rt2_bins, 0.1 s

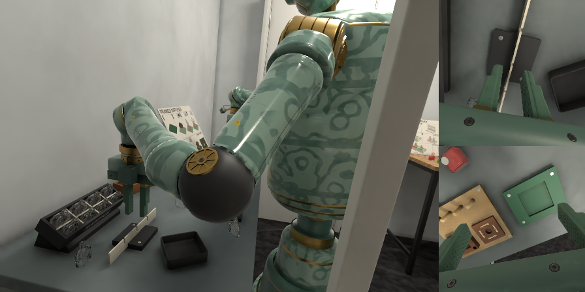R 428 -375 132, 0 0 -100, 0 -100 0, 110. L 366 348 72, 0 0 -100, -97 -26 0, 25. Base. Camera -6 732 343, 41 -89 -21, -90 -43 8

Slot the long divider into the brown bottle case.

0 128 128 128 128 128 128 0 128 128 128 128 128 128 198 128 128 128
